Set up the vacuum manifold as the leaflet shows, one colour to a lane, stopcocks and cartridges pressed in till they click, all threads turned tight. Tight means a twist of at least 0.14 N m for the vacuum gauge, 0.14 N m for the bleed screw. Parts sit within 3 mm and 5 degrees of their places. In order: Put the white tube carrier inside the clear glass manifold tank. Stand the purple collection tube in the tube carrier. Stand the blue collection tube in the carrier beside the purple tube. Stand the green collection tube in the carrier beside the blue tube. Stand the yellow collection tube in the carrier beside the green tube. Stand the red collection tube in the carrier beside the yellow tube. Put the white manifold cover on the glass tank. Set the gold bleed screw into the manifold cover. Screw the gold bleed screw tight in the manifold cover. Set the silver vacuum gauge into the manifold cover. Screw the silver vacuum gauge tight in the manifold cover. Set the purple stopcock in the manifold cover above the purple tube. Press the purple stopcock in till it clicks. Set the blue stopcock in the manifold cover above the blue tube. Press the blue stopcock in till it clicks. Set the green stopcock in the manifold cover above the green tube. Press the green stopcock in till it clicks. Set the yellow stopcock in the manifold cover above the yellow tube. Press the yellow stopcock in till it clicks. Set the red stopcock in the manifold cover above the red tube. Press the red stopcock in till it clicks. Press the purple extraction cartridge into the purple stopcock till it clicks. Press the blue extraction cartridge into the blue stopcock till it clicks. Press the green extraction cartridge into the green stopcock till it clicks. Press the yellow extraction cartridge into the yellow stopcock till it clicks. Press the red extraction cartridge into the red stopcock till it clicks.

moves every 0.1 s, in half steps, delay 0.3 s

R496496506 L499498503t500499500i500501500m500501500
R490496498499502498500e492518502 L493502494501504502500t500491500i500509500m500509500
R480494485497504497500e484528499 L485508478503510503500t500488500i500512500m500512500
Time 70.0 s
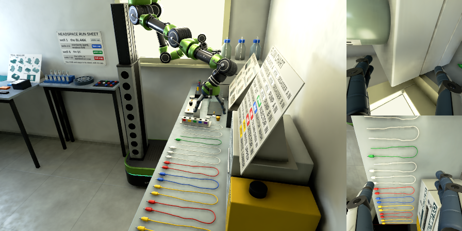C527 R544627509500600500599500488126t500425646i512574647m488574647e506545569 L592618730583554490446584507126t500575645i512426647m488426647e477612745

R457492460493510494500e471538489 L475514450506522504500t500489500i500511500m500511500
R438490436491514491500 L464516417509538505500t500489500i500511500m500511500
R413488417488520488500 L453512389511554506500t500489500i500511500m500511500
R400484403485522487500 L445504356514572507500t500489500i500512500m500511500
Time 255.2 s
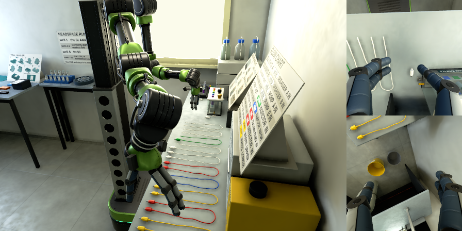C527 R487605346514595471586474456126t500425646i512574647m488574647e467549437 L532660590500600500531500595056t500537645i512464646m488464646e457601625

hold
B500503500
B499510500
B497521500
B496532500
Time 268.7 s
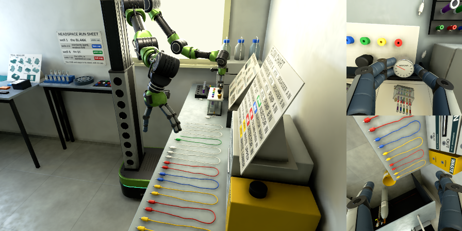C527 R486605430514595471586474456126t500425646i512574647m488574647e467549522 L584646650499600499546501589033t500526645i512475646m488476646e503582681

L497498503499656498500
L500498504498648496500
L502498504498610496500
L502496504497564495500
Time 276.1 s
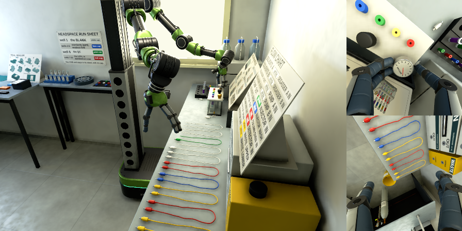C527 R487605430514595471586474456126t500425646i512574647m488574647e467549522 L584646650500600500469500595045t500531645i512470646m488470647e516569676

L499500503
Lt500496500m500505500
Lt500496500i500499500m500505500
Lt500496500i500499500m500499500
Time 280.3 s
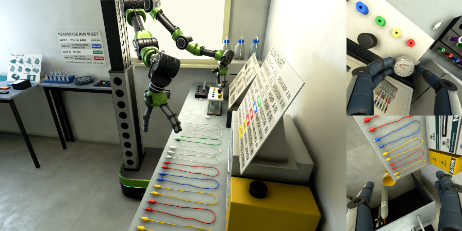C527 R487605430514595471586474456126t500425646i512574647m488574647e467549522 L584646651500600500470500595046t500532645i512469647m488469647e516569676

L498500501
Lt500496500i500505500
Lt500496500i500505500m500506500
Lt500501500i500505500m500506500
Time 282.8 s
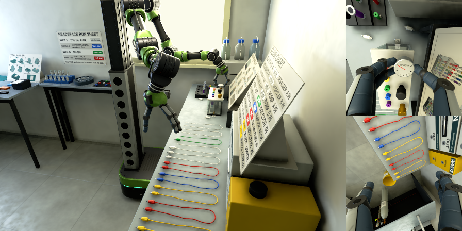C527 R487605430514595471586474456126t500425646i512574647m488574647e467549521 L584646650500600500596500473033t500527645i512476646m488477647e489592694

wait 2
L497494503t500492498i500506498m500506498
Lt500499500i500501500m500501500
Lt500501500i500499500m500499500
L497496503500492500500t500502500i500498500m500498500
L497496503500454500500t500503500i500496500m500497500
L497498503498410501500t500504500i500496500m500496500
L499498503500374500500
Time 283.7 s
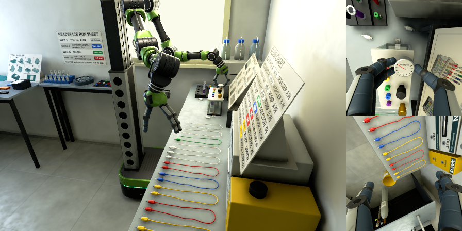C527 R487605430514595471586474456126t500425646i512574647m488574647e467549522 L584646650500600500597500474037t500529645i512474647m488475647e489592694

L501498502500354500500
L501496502501346497500t500500499i500498500m500497500
L501496502501342497500t500499500
L499496503502342499500
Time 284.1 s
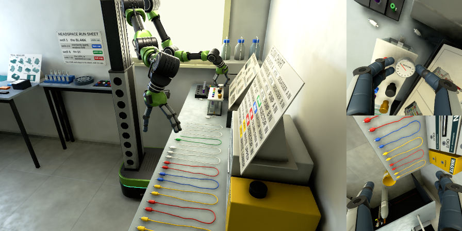C527 R486605430514595471586474456126t500425646i512574647m488574647e467549521 L583646651498600499596502529044t500532645i512471647m488471647e492590689

L499496503502342499500
L497496503503344501500
L498496505503348501500
L496494506503386501500
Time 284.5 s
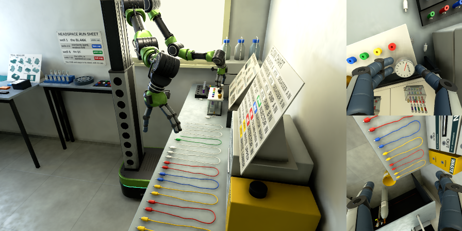C527 R487605430514595471586474456126t500425646i512574647m488574647e467549522 L584646650500600498540502592045t500532645i512469647m488469647e503581681

hold
Lt500501500
L495498504500492500500
L497498503
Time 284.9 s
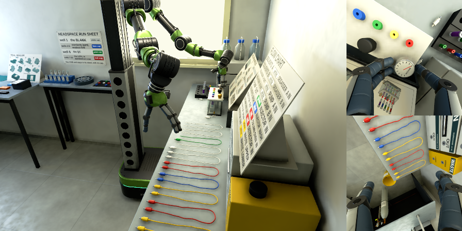C527 R487605430513595471586474456126t500425646i512574647m488574647e467549522 L584646650500600500473500596045t500532645i512469647m488469647e515570676

hold
hold
L499500503t500496500i500505500m500506500
L499502503
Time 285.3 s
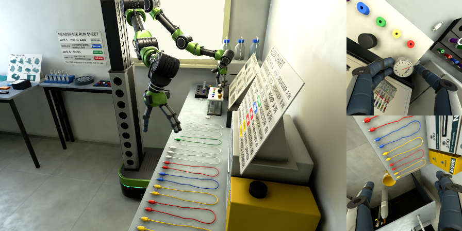C527 R486605430514595471586474456126t500425646i512574647m488574647e467549522 L583646651500600500469500595046t500532645i512469647m488469647e515569676

L498502501t500495500i500505500
Lt500496500i500505500m500506500
Lt500496500i500505500m500501500
L497500503500508500500t500501500i500505500
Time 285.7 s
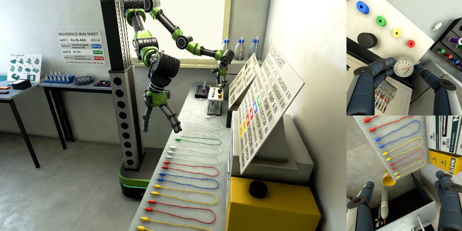C527 R487605430514595471586474456126t500425646i512574647m488574647e467549522 L584646650500600500469500595038t500529645i512474647m488474647e516569676

L497500503500548500500t500495499i500503499m500505499
L499500503500594500500t500490497i500507497m500509497
L497500503500632500500t500488497m500509497
L497498503500650500500t500487496i500508497m500509497
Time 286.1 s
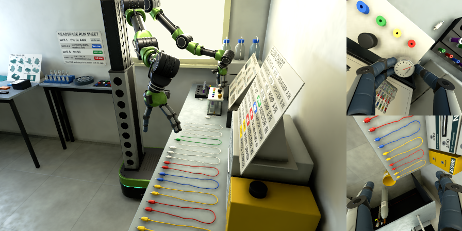C527 R487605430514595471586474456126t500425646i512574647m488574647e467549522 L584646650500600500475500597036t500529645i512476647m488475647e515570676

L497498503501656497500t500486496i500509498
L497498503501658497500t500486496m500510497
L499498503501658497500
L499498503501658497500i500510497
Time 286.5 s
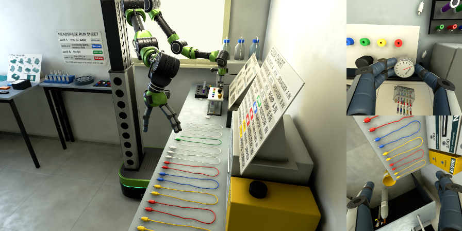C527 R486605430514595471586474456126t500425646i512574647m488574647e467549522 L584647650499600499547502588033t500527645i512476646m488476646e503582681

L499498503498656496500
L499498503498648496500
L502496504497610495500
hold
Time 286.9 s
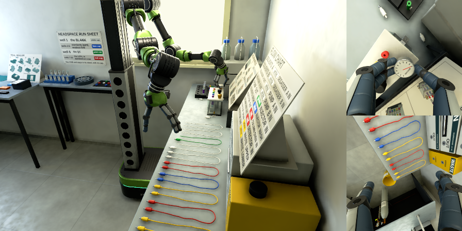C527 R487605430514595471586474456126t500425646i512574647m488574647e467549521 L584647650498600500598502521033t500527645i512476646m488476646e492590690

hold
L501498502497508499500
hold
hold
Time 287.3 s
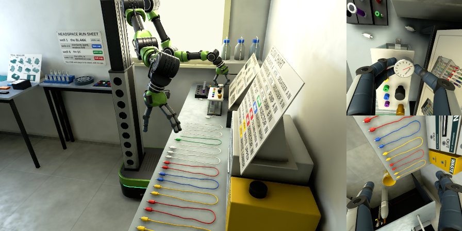C527 R487605430514595471586474456126t500425646i512574647m488574647e467549521 L584647650500600500597500474033t500527645i512476646m488476646e489592694

hold
L499496503t500493499i500506499m500506499
L499496503500500500500t500499500i500501500m500501500
Lt500501500i500499500m500499500
L499496503500492500500t500503500i500497500m500498500
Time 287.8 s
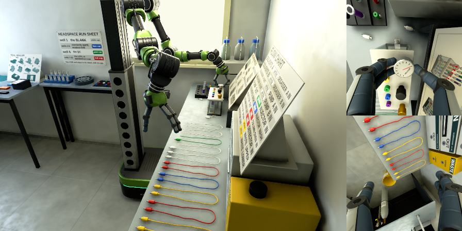C527 R487605430514595471586474456126t500425646i512574647m488574647e467549521 L584647650500600500596500473034t500527645i512476646m488476646e489592694

L497498503500454500500t500504500i500497500m500497500
L497498503500410500500i500497500m500497500
L496498502500372500500t500501500
L499496503502354499500t500501500i500497500m500497500
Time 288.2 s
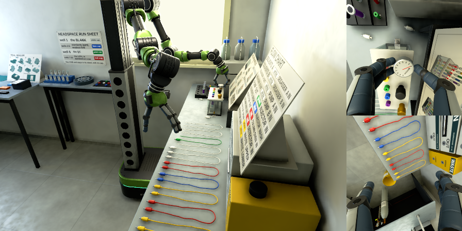C527 R487605430514595471586474456126t500425646i512574647m488574647e467549521 L584646650500600500598500479039t500529645i512473647m488473647e490592694

L501496502502346499500
L501496502501342497500
L502496504501342497500
L499496503502342499500
